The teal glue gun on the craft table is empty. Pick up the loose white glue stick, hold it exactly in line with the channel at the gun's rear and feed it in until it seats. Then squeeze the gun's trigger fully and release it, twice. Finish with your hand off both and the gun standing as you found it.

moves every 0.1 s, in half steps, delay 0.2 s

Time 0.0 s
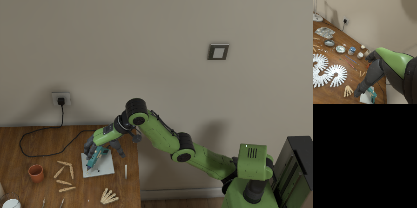C544 R469756450500600500400500491096t515488623i521606624m504606625r487607622e536764468

hold
Rm500498500
Ri498500500m500481499r500489501
Ri496500500m500456485r500458494
Ri495500500m502445462r502437467
Rm502460456r503450448
Ri498500500r502479458
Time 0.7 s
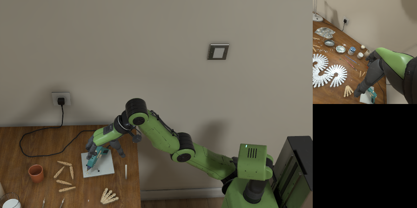C544 R469756450500600500400500491076t515488623i517605624m505552599r488550602e536764468

Rr501496480
Rm500499494r500499493
Rm500500495r500500495
R500498500r500501496
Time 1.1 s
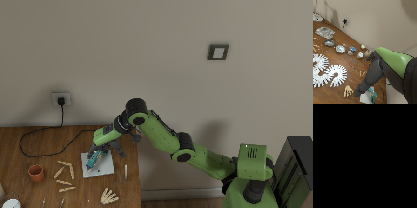C544 R469756450500600500400500491072t515488623i515605624m506543578r490539570e536764468

R500492500e500494500
R500484500e498486499
R500478500e497478501
R500470500e500470500
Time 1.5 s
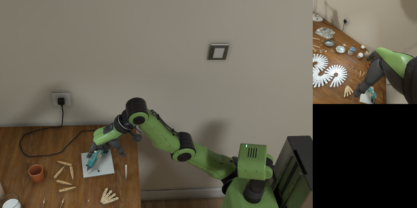C544 R469754450500600500400500491072t515488623i515605624m506544574r490540566e536762468

R500462500e500464500
R500454500e504452500
R498450499e512442500
R500444500e521432501
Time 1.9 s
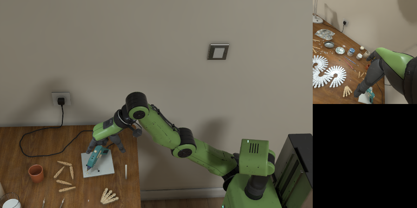C544 R469747450500600500400500491072t515488623i515605624m506544574r490540566e536755469

R501444498e518436501
R501446498e509444501
R498450499e503450499
R497450501e504450500
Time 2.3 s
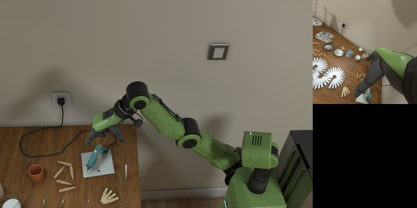C544 R469736450499600500400499492072t515488623i515606624m506544574r490540566e539742469

R498450499e502450501
R500450500e500454500
R498452499e498454499
R498452499e500452500
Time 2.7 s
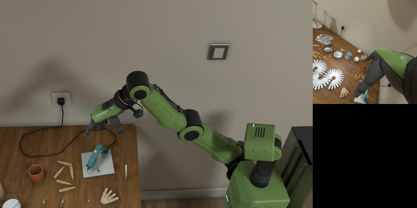C544 R469726450499600500400499492072t515488623i515606624m506544574r490540566e539732469

R498450499e502452501
R500450500e502452501
R500448500e503450499
R498450499e503450499
